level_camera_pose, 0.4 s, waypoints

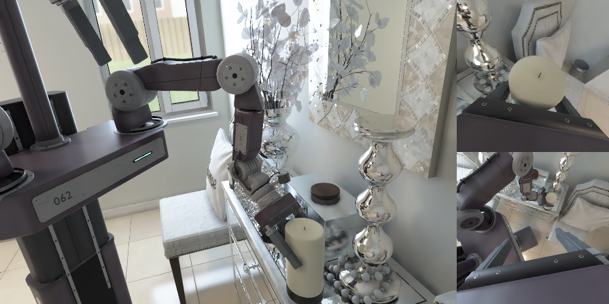R -186 17 523, 24 94 23, 73 -2 -68, 110. L 144 514 587, 51 65 -57, -75 0 -66, 87. Camera 672, -4 37 93, 100 10 0
R454504381524594523573498432110 L536628397551565443425500434087

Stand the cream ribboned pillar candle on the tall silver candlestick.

R453504381524594523573498432110 L536627397551564443425500434072
